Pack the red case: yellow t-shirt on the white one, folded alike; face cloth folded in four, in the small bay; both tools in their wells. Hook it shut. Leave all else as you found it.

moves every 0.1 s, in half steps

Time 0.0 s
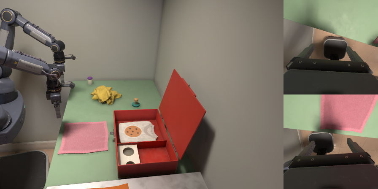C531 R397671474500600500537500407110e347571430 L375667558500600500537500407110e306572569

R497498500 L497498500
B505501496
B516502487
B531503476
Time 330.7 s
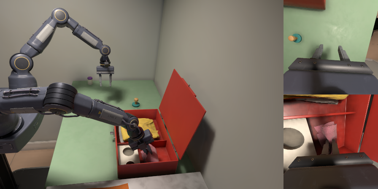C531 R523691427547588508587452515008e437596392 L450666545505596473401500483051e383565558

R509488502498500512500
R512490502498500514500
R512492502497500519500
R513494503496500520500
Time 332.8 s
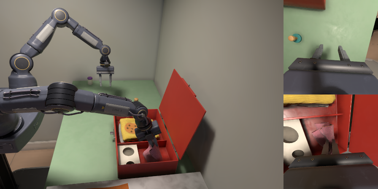C531 R529680428542591507589458516008e437595393 L450666545505596473401500483051e383565558

R500468500505500475500
R500466500504498474500
R500466500504498474500
R500466500505500473500
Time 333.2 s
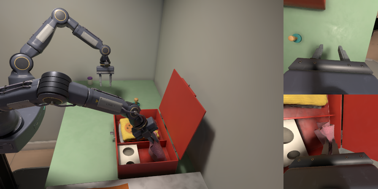C531 R529672428559580510579440515008e433585392 L450666545505596473401500483051e383565558

R506474500506502474500
R516488503505500475500e500480552
R520496501503500479500e504494554
R514498502502500486500e504502538
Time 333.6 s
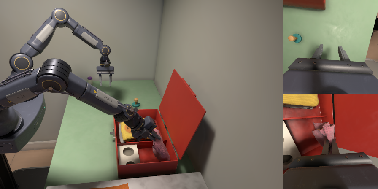C531 R532669428572568513567427512008e432579401 L450666545505596473401500483051e383565558

R509500502502500491500e507510511
R507502504502500491500e509522474
R510498501502500488500
R508494497502502488500
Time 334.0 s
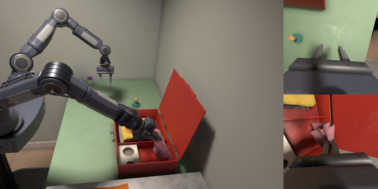C531 R534670429576563513562423512008e433582397 L450666545505596473401500483051e383565558

R504494498
hold
hold
hold
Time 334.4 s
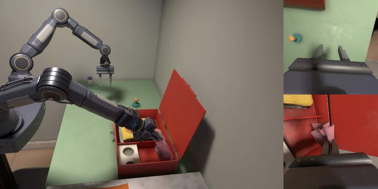C531 R534669429578561513561421511008e433584394 L450666545505596473401500483051e383565558

hold
R498496499
hold
hold
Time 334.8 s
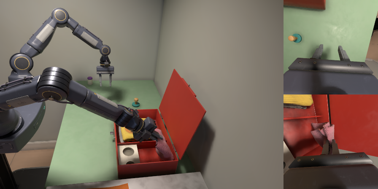C531 R534669429578562513561421511008e433584394 L450666545505596473401500483051e383565558

hold
hold
hold
hold
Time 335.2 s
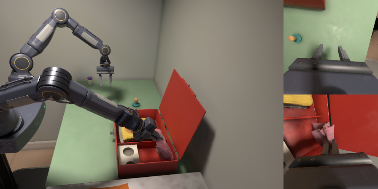C531 R534669429578562513561421511008e433584394 L450666545505596473401500483051e383565558

R507506501
R516512500
R520516501
R518514500
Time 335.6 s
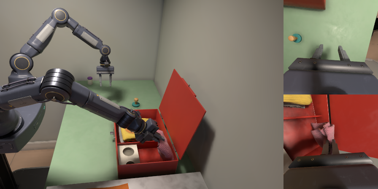C531 R537671429578562513561421511008e435587396 L450666545505596473401500483051e383565558

R517510501
R517506501500500500500
R517506504
R516504503
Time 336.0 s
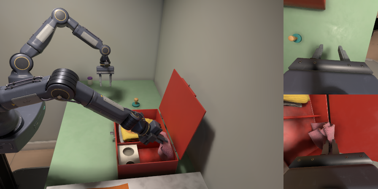C531 R541674430577562514561422511008e437589403 L450666545505596473401500483051e383565558

R506508500
R494510498
R485510495
R483504496
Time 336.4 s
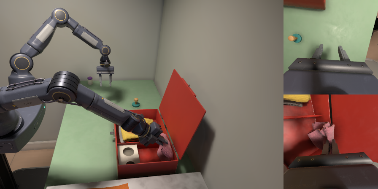C531 R541677429577562513561422511008e437591401 L450666545505596473401500483051e383565558

R481504497
R483506496
R483506496
R481504497
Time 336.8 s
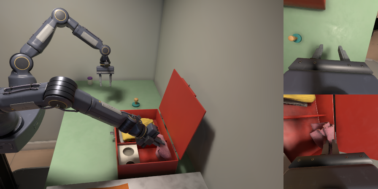C531 R538678429577562513561422511008e437592394 L450666545505596473401500483051e383565558

R481504497
R480506496502500501500
R478508495500500503500
R477508496
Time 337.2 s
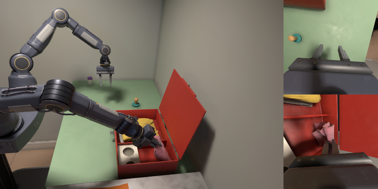C531 R533680428577563513562422511008e436592390 L450666545505596473401500483051e383565558

R477508496500500503500
R477510496500500503500
R475514495499500504500
R474518494499500507500
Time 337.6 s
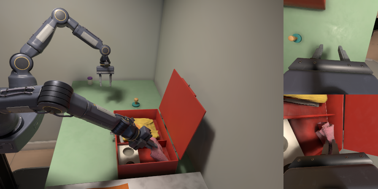C531 R529682428575565513564424511008e435592388 L450666545505596473401500483051e383565558

R474518494498500509500
R474516496498500509500
R481510497
R491504498500500503500
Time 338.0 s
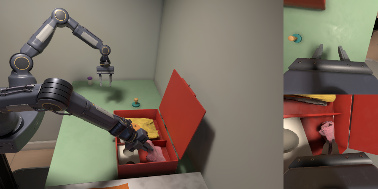C531 R524686427571569512568428512008e435591388 L450666545505596473401500483051e383565558

hold
hold
R497498500
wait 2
R496506499499500504500
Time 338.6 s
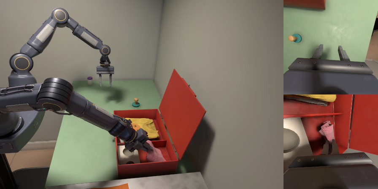C531 R524686426571570512569428512008e435590389 L450666545505596473401500483051e383565558

R496514499499500507500
R494518500498500509500
R493518499498500509500
R493516499499500507500
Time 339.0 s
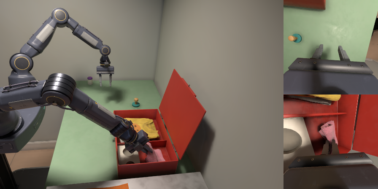C531 R524690427567573512572432513008e436589396 L450666545505596473401500483051e383565558

R493518499498500509500e504500538
R496520499498500509500e504504538
R497520500498500509500e505510528
R496520502498500509500e507522495
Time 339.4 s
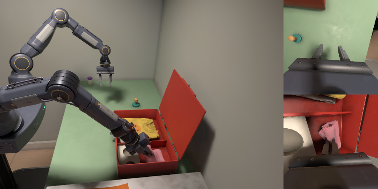C531 R524694426562577511576437514008e437590403 L450666545505596473401500483051e383565558

R496520502499500510500e507534461
R497520497499500510500e508540457
R497520497499500510500e504538461
hold
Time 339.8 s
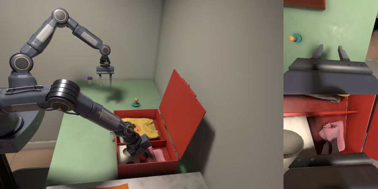C531 R524698426558581510580441514008e438597396 L450666545505596473401500483051e383565558

hold
hold
R497500500
hold
R496500505
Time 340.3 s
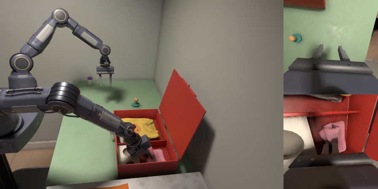C531 R524699427557582510580442514008e438598395 L450666545505596473401500483051e383565558

R495500509499500502510
R494498508499500504500
R493498502499500507515
R491498498498500509500
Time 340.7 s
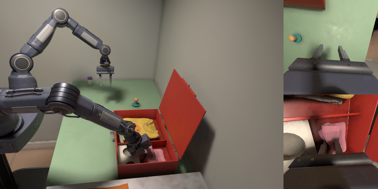C531 R523699428554584509582445515023e439598395 L450666545505596473401500483051e383565558

R493498499499500507505
R496496499500500506500
R494496498
R496498499500500503500
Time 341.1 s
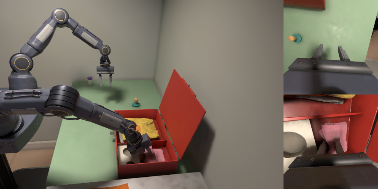C531 R522699428551586509584448515028e438599393 L450666545505596473401500483051e383565558

R496496499
R493488499499500502500
R488480498499500502500
R487474497499500504500
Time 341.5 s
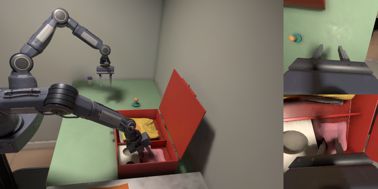C531 R521696427549587509585450515028e438597392 L450666545505596473401500483051e383565558

R484474497500500506500
R484476497499500504500
R485474495499500504500
R483466496498500509500
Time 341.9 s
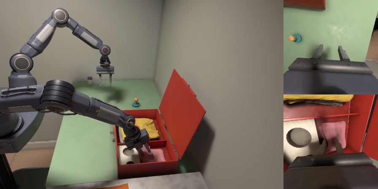C531 R518691427546588508587453516028e436593390 L450666545505596473401500483051e383565558

R478456495498500514500
R478454495498500514500
R478454495498500514500
R478456495497500516500
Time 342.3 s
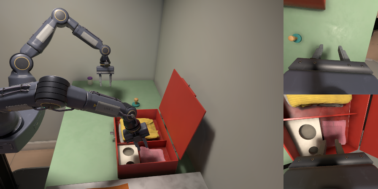C531 R513681426536593506592464516028e434588388 L450666545505596473401500483051e383565558

R477456493497500516500
R478452495498500514500
R478456495498500514500
R487474497
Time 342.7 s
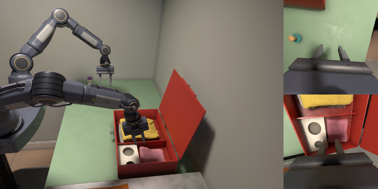C531 R509672424526597505595474517028e431584387 L450666545505596473401500483051e383565558

R494490498
hold
hold
R492484475498500499503 L506506500503494500500
R488466453500500497506 L514514499506490502500
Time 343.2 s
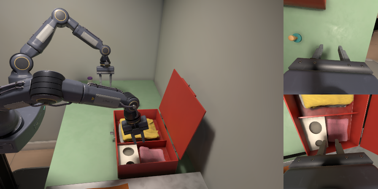C531 R509670423525597504595474517028e430582385 L451667545505596474402500481051e383565558

R486458443501500496500 L515516497506490502500
R484462444501500496509e470478458 L517516496507490501500
R483460443 L517516499507488501500
R484460442500500497503 L517516499507488501500
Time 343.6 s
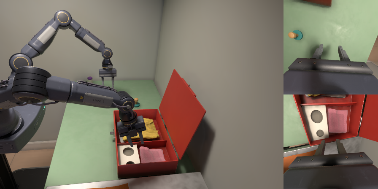C531 R506663412528596505594471517037e423576377 L455670545506597478403500474051e388567555

R484460444 L516516500507488501500
R483462443503500497500 L516516500507488501500
R481466433502500494500 L513514498506490502500
R478472421501500493500 L510512498506490502500
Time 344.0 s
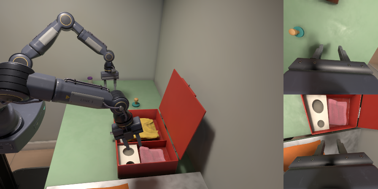C531 R502654397531595506593468517040e415570369 L459674545506599484406500465051e393569552

R478474418500500494500 L508512499504490501500
R478474418501500496503 L508514499504492501500
R478476418502500494500 L508514499504492501500
R478476415501500493504 L510512498504490501500
